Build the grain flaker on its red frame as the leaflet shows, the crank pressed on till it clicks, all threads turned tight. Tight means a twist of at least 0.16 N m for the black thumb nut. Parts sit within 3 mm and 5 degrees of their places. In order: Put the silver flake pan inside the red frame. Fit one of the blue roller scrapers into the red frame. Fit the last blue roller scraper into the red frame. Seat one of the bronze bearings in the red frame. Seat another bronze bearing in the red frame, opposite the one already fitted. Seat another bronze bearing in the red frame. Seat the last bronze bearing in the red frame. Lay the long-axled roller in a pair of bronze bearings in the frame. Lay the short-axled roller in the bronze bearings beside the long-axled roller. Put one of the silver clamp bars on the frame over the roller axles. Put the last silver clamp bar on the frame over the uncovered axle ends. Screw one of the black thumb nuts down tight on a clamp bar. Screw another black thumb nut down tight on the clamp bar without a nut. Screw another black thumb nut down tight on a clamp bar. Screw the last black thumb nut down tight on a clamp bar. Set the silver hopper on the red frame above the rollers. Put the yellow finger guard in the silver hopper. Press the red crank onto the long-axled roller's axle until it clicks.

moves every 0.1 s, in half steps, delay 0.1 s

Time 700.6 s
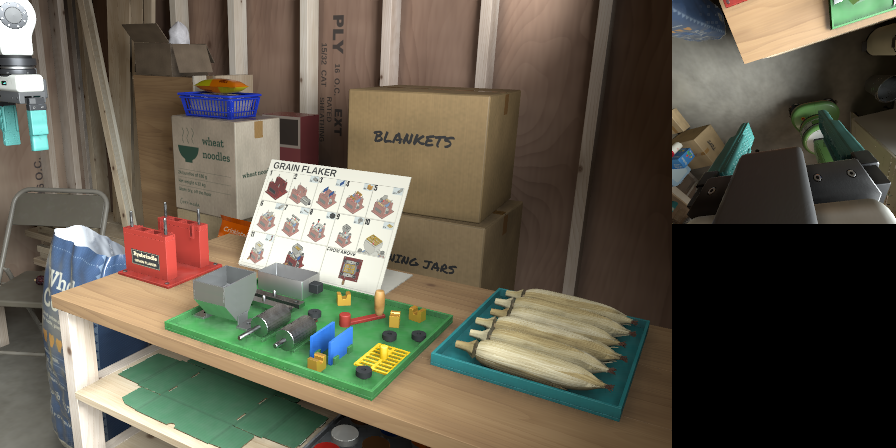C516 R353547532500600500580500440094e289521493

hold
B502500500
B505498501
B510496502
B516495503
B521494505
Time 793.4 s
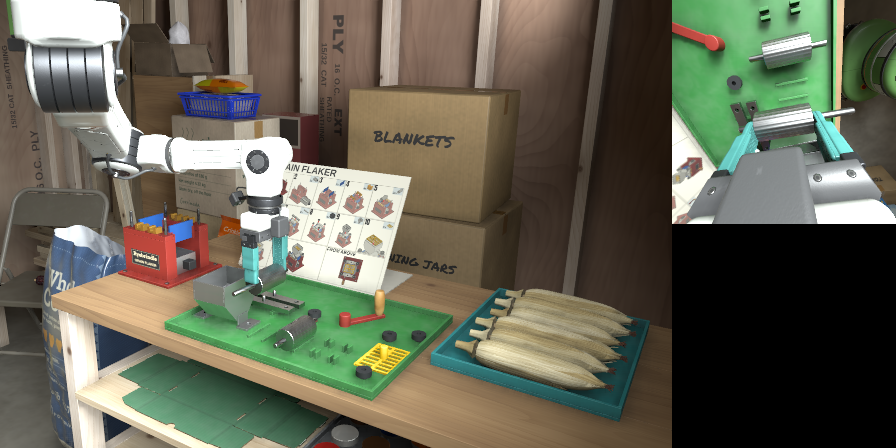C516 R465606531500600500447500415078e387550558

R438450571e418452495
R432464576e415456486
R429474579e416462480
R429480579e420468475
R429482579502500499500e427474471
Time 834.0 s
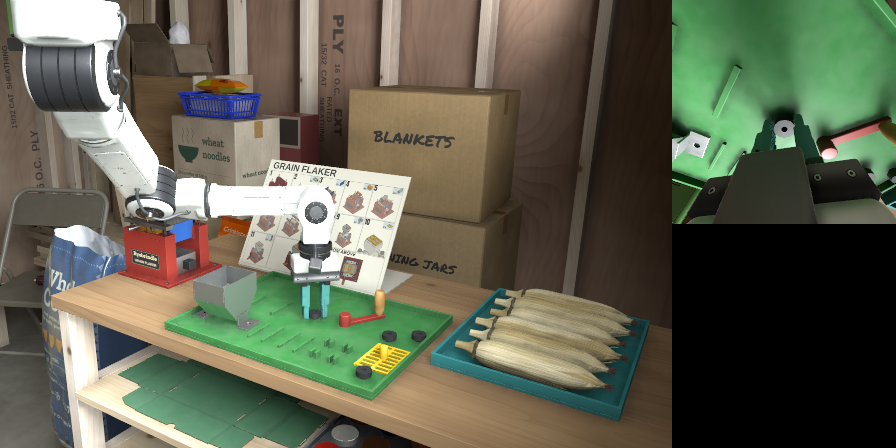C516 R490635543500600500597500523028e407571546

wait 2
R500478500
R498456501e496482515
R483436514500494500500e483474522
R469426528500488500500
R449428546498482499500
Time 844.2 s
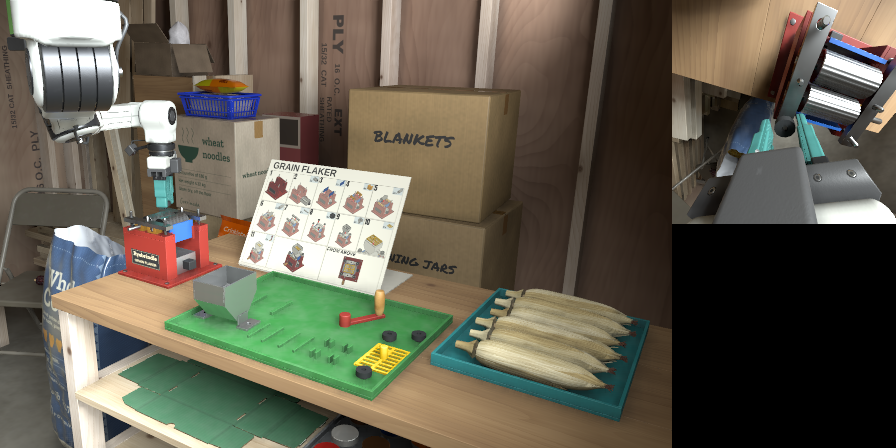C516 R387600636500600500505500400036e365534557

R500498500500386500500
R501500498500386500500
R500498500500386500500e500500500
R500498500500386500500
R498498499500384500500
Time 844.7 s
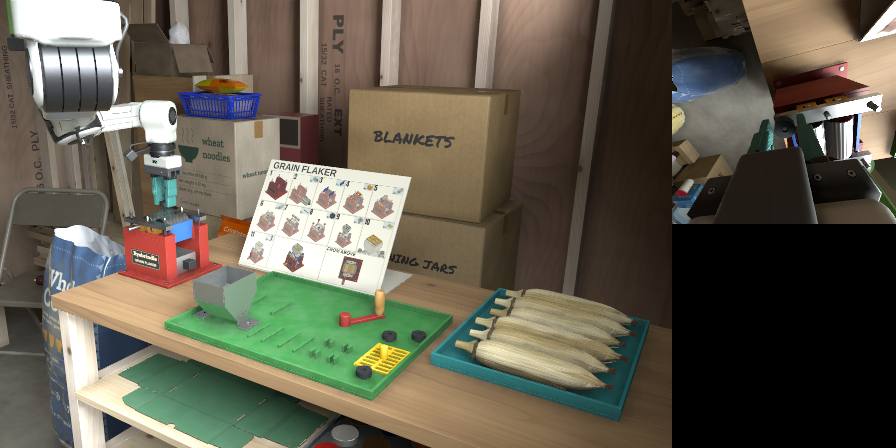C516 R387600636500600500588500452036e365535557

R501500498500384500500
R502500499499386502500
R500500500499386502500e502502499
R500500500500386500500
R500498500502386501500
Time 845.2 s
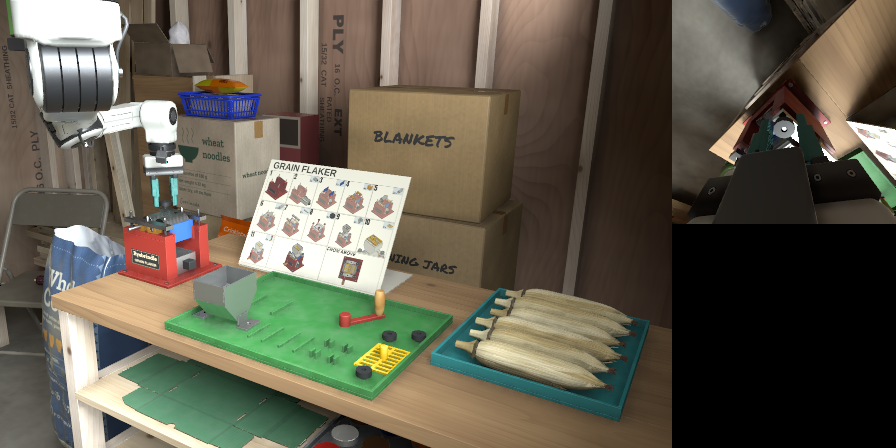C516 R387600636500600500586501551036e366537557

R502498501500386500500e501504496
R500500500500386500500
R498500499500386500500
R501500498500386500500
R501500498500386500500e501504498
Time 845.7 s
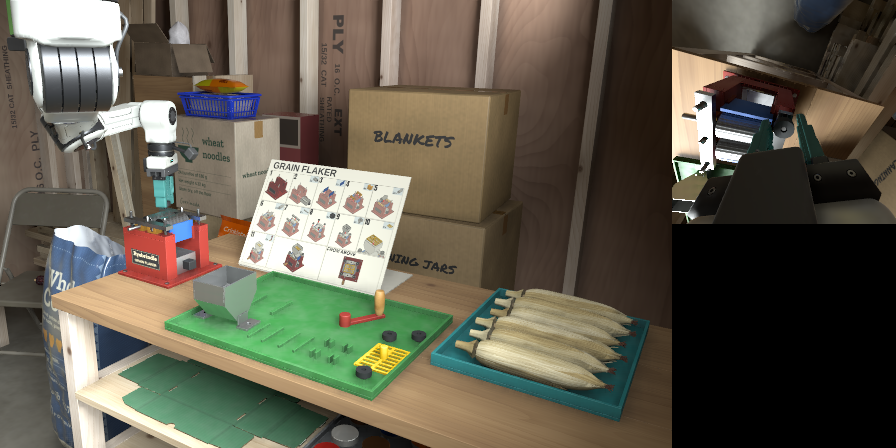C516 R387600636500600500500500600036e366538556

R500500500500386500500
R500498500502386501500
R502500501500410500500
R500500500500454500500
R500498500499486502500
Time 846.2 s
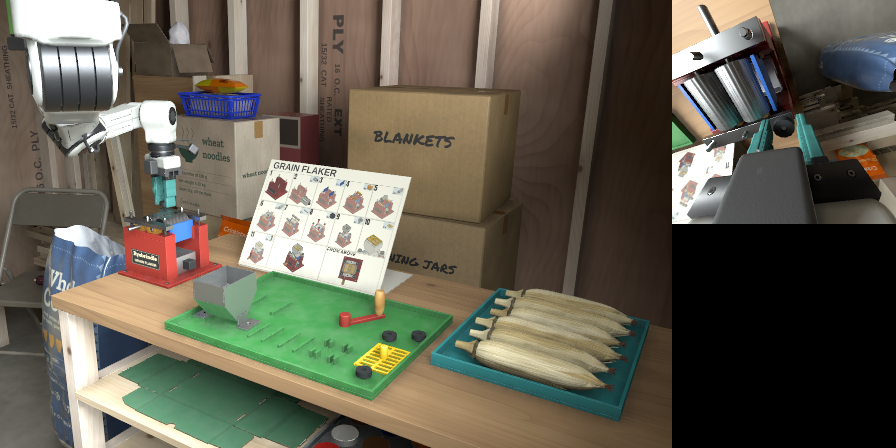C516 R387600636500600500422501562036e367540556

hold
R500498500500500500464
hold
hold
hold
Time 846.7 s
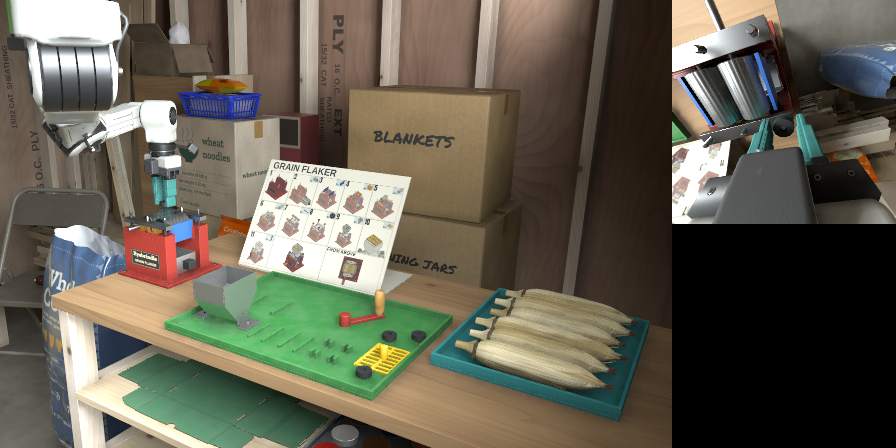C516 R387600636500600500420500560031e367540556

R498500499
hold
R498500499500524500500
R498500499500566500500e494492500
R498500499500598500500
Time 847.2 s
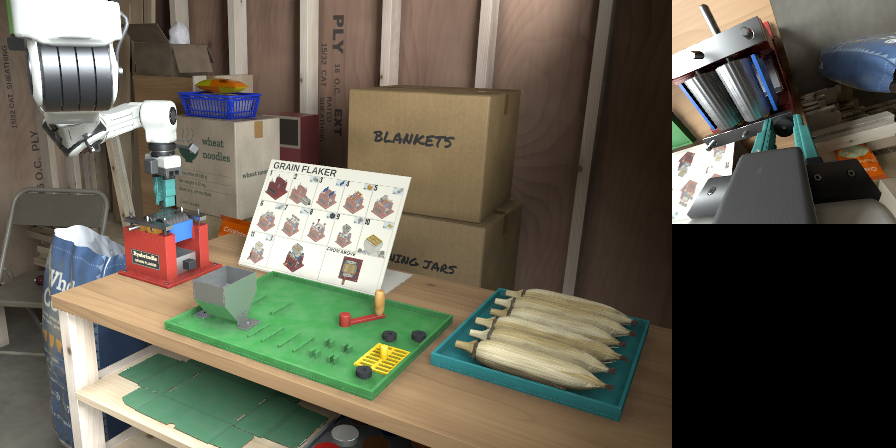C516 R387600636500600500428500569028e367540556

R498500499500608500500
R498500499500610500500
R498500499500610500500e496490501
R498500501500610500500
R498500501500610500500
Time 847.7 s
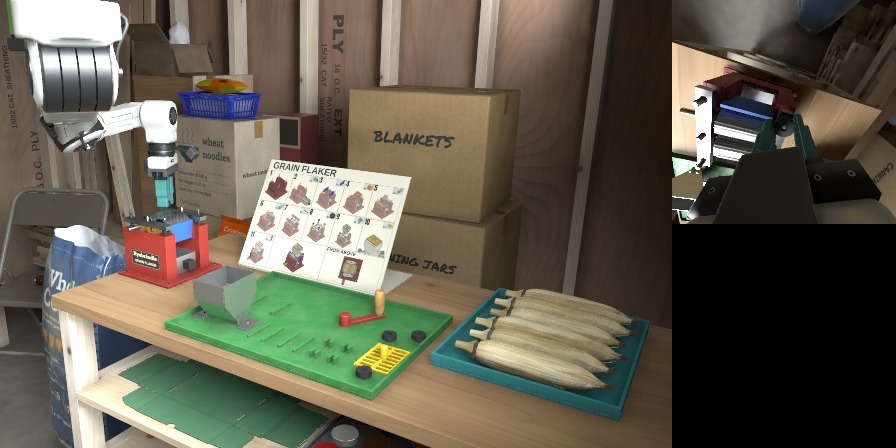C516 R387600636500600500516500599028e366538556

R498500501500610500500
R498500501500610500500
R498500501500610500500e497488503
R499500502500610500500
R499500502500610500500
